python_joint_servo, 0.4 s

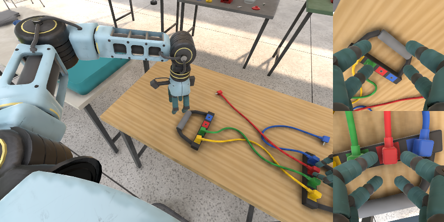R joints 64 64 -76 83 90 -70 28, 519 -353 49, 10 21 -97, 98 -20 5, 26, tips 19 -20 130, 19 22 131, -19 16 130, -19 -16 130. L joints 101 50 -103 109 -85 83 97, 454 188 162, 0 0 -100, 77 64 0, 41, tips 18 29 131, 19 -29 131, -19 -29 131, -19 29 131. Torso joints 716. Base. Camera 119 37 589, 53 31 -79, 51 -86 0
right.servo_j([1.122, 1.111, -1.333, 1.451, 1.569, -1.223, 0.484])
right.gripper.move(0.026)
right.move_thumb(0.019, -0.020, 0.130)
right.move_index(0.019, 0.022, 0.131)
right.move_middle(-0.019, 0.016, 0.130)
right.move_ring(-0.019, -0.016, 0.130)
left.servo_j([1.764, 0.874, -1.799, 1.898, -1.481, 1.454, 1.701])
left.gripper.move(0.041)
left.move_thumb(0.018, 0.029, 0.131)
left.move_index(0.019, -0.029, 0.131)
left.move_middle(-0.019, -0.029, 0.131)
left.move_ring(-0.019, 0.029, 0.131)
torso.move(0.716)
base.move(0.000, 0.000, 0.000)

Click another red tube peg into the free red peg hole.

right.servo_j([1.209, 1.168, -1.273, 1.520, 1.600, -1.365, 0.511])
right.gripper.move(0.024)
right.move_thumb(0.019, -0.020, 0.131)
right.move_index(0.019, 0.021, 0.130)
right.move_middle(-0.019, 0.021, 0.131)
right.move_ring(-0.019, -0.021, 0.131)
